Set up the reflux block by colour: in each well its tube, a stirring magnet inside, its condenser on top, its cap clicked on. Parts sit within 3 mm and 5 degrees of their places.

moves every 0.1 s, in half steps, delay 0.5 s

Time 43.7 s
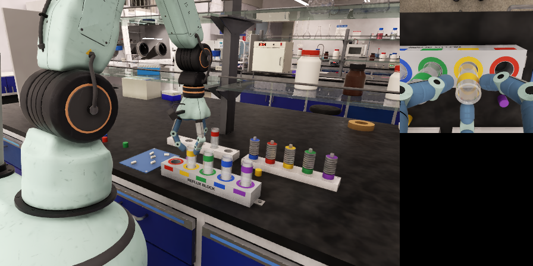C518 R495570435500600498457501590034t500475645i522513645m480512644e465438394

R535498596m499500500
R536502594
R537506597503500499500
R535510596
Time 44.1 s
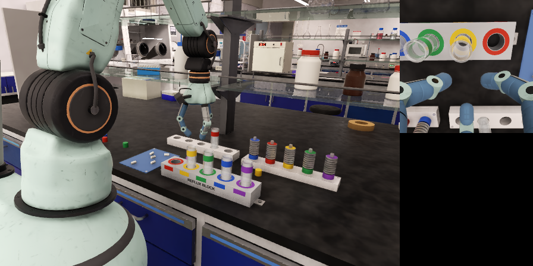C518 R500562447500600498457502590041t500472646i524514646m476514646e464438394

R530516585
R523522561
R514522534
R506512513
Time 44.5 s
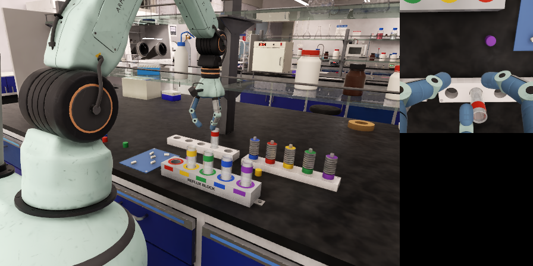C518 R508562468500600499457501590042t500471647i525514647m475514646e471445407

R501504503
hold
hold
R498508499502500501500
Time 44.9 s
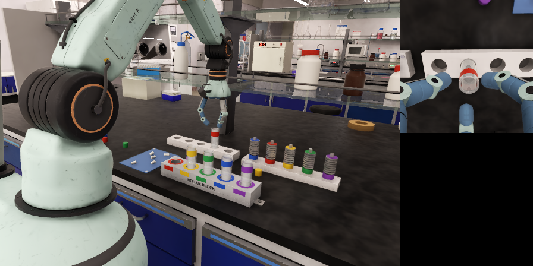C518 R514566484500600499457501590042t500471647i525514647m475514646e477455420

R498516499
R500524500
R500528500
R500532500
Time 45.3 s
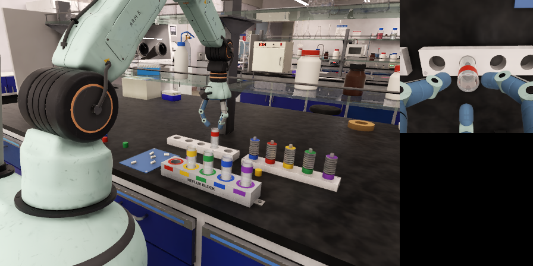C518 R515567485500600499457501590042t500471647i525514647m475514646e478457421

R500532500t500505500i496498500m504498500
R500528500
R500524500t500502500i499499500m501499500
Rt500504499i494496498m506497498
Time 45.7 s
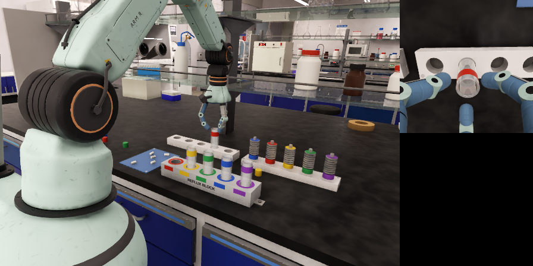C518 R515571485500600500457500590042t500471647i525514647m475514646e479458422

R500504500t500501500i499500500m501500500
Rt500505498i494497498m505497498
Rt500503501i497499501m502499501
Rt500503501m502498501
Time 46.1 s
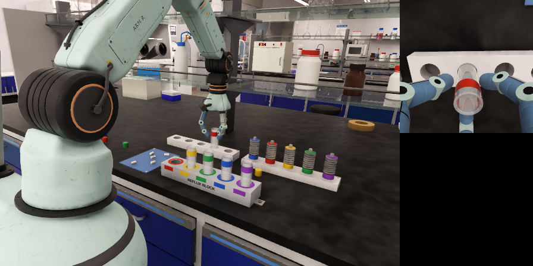C518 R515578485500600500457500590035t500475647i522513647m478513646e480461424

Rt500499500i500499500m499500500
Rt500507496i489493494m510494495
R500500500t500514492i481489488m518490489
Rt500513494i483491491m516491492
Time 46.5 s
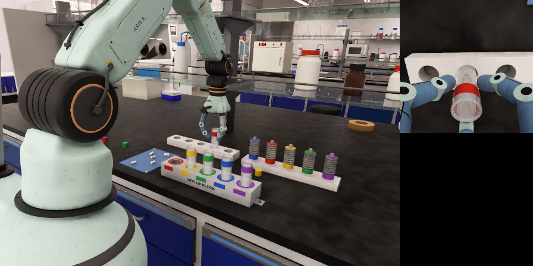C518 R515579485500600500457500590029t500478646i519511646m481511645e480461425

Rt500511495i487493493m513493493
Rt500509497i489494495m511493495
Rt500509496i488493494
hold
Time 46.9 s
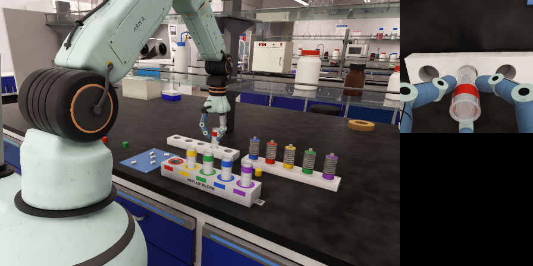C518 R515579485500600500457500590025t500479646i517510646m482510645e480461425

R500498500i488494494
R500486500
R500468500
R499448497
R493432491
R482424475
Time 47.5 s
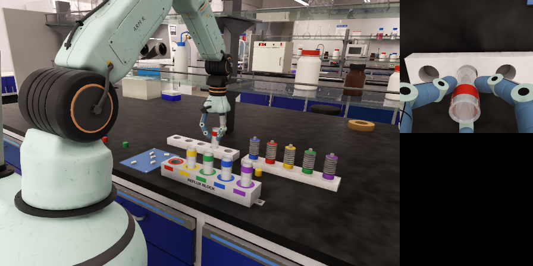C518 R515579485500600500457500590024t500479645i517509645m483510645e480461425

R469428459t500511495i486492492m514491492
R455446441t500513494i484491491m516490491
R445472428i483490491
R442494423
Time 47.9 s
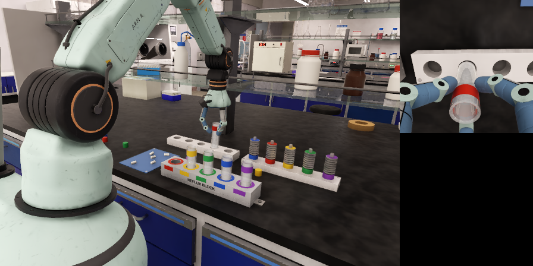C518 R514572485500600500457500590024t500480645i517510645m483510645e479458422

R441508420m516490491
R440516418
R441522420
R444528424
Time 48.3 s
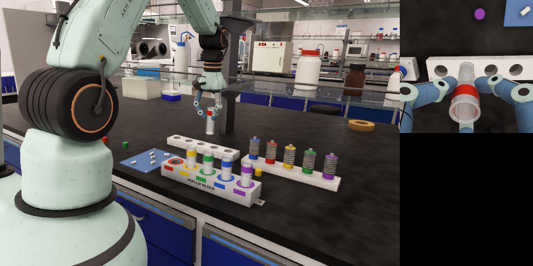C518 R508557476500600501457499590024t500480645i517510645m483510645e472447411

R450530432
R464530451
R479526472t500511495i487493493m513492493
R493514491t500508496i490495495m510493495
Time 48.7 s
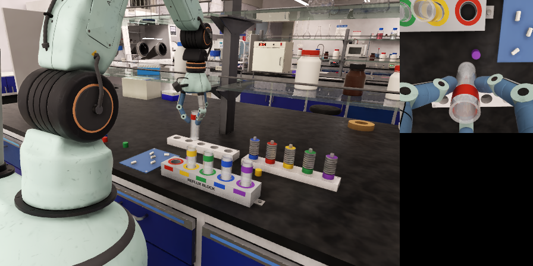C518 R495558459500600501457499590024t500480645i517509645m483510645e463439398

hold
hold
R500500500t500509496i489494494
R500502500t500510496i488493494m511493494
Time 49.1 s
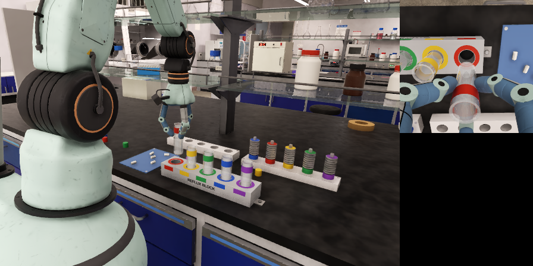C518 R484564444500600501457499590024t500480645i517509645m483510645e459436391

R500508500499500497500
R499518497500500496500
R499526497501500496500
R500530500501500498500
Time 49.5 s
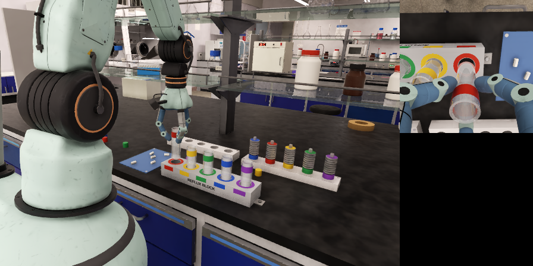C518 R483566443500600500457500590024t500479645i517510645m483510645e459436392

R500534500
R500534500
R502524501
R502512501
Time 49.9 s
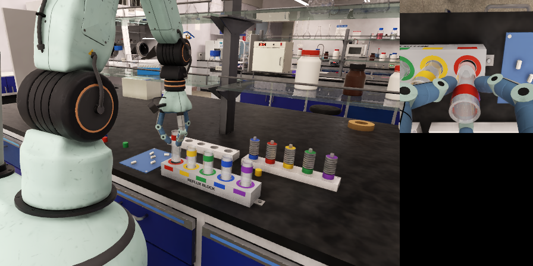C518 R483569443502600500457501590024t500479645i517509645m483510645e460437393

R501506498
hold
Rt500511495i486493493m513491493
Rt500513494i484492492m515490492
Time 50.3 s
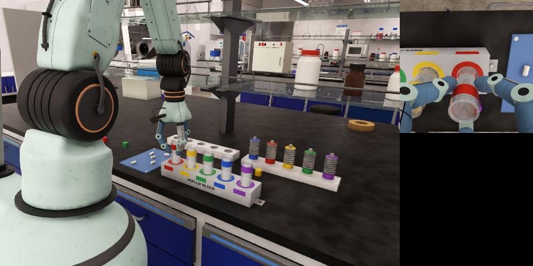C518 R482576443502600500457501590024t500479645i517509645m483510645e463439399

Rt500511496i487493494m512492494
Rt500503499i496497498m504497498
Rt500498500i501500500m499501500
Rt500496500i503501500m497502500
Ri503501500
Ri502501500m498501500
hold
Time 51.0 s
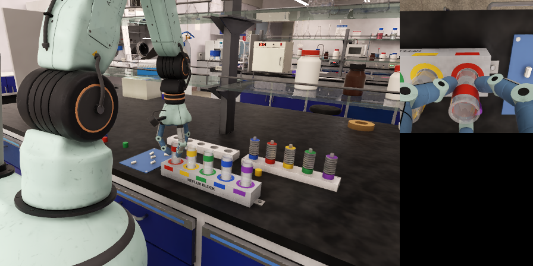C518 R483577443502600500457500590024t500480645i517510645m483510645e463440400

hold
hold
Ri501501500
Rt500498501i502502501m498501501
Rm497501501
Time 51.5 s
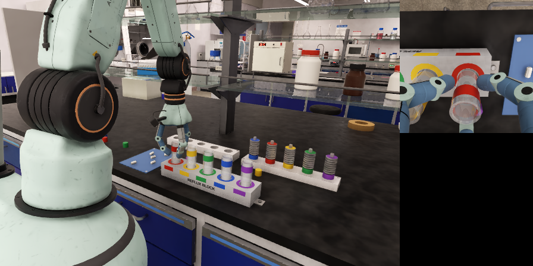C518 R483577443502600500457501590031t500476646i520511646m480512645e463440401

Rt500497501i502502501
R500496500t500496500i503502500m496502501
R500474500t500497500
R500450500
R498438499
R498442499
R500464500
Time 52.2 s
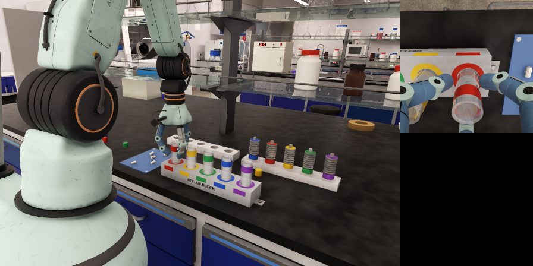C518 R483577443502600500457501590036t500474646i522513646m478513646e463440401

hold
hold
hold
Rt500499500i501500500
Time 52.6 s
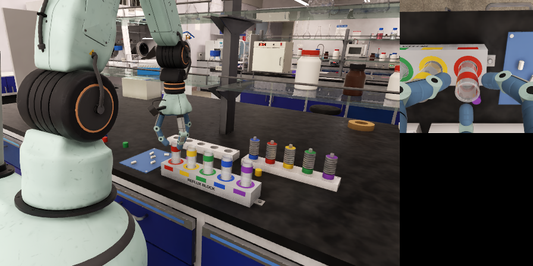C518 R483568443502600501457500590042t500471646i525514646m475514646e460436393

Rt500492503i507504503m493504503
Rt500477505i522512505m479513505
Rt500460503i534520503m464521502
Rt500458498i535520499m463522498
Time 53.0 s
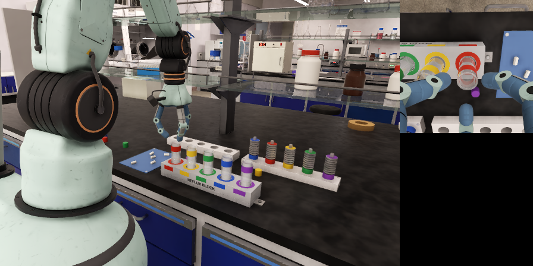C518 R483563443502600500457501590042t500471646i525515646m475514646e458435389

Ri528516495m472516495
Rt500484496
Rt500492498
Ri503502499
hold
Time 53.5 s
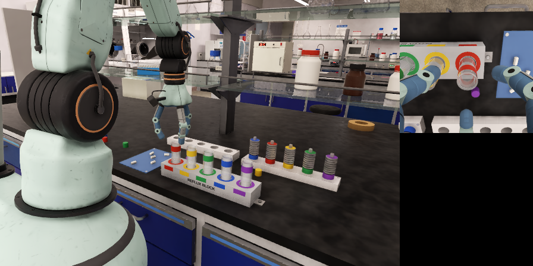C518 R483564443502600500457501590084t500450651i543525651m457525651e458435389

R497502501t500512500i490495500m509495500
R494506504500504500500t500513500i489494500m510494500
R491508507500508500500t500512500i490494500m510494500
R490510509500510500500t500508499i491495499m509495499
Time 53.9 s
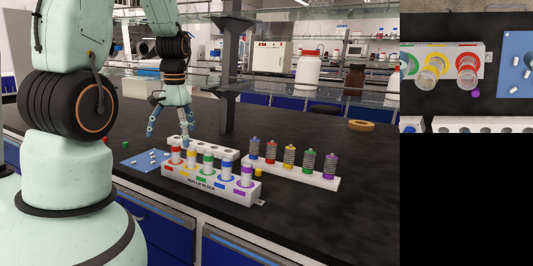C518 R483564443502600500457501590142t500420647i569540647m431540647e458435389

R489512511500512500500t500506500i490494500m509495500
R487514512500512500500t500505500i490494500m510494500
R481518516502512501500t500506500i490494500m510494500
R475524518501514503500t500507500i490494500m510494500
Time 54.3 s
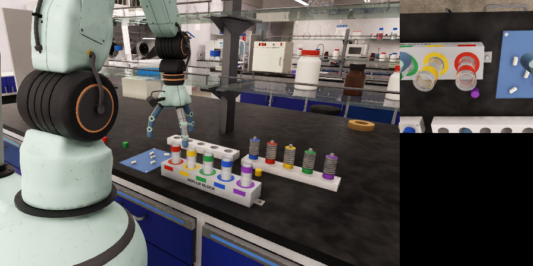C518 R482564443502600500458501591131t500426647i563537647m437537647e458435390

R475526518499514502500t500508500i490494500m510494500
R475526520500516500500t500508500i490494497m510494498
R475526520500516500500t500509500i490494493m510494494
R475528520502516501500t500509500i490494490m510494491
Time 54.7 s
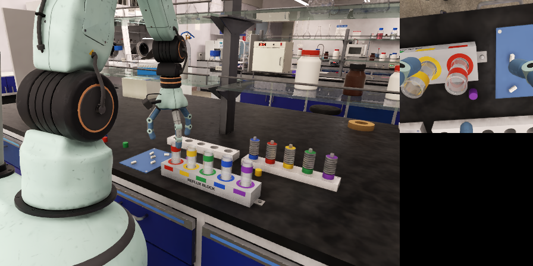C518 R479567445502600500466501594108t500435647i552530647m447531647e459436393

R475528520501516503500t500509500i489494489m511494488
R475528520501514503500t500511494i490494492m510494491
R475530520500514500500t500512491i490495496m510495495
R475530518500516500500t500512488i492495498m509495498
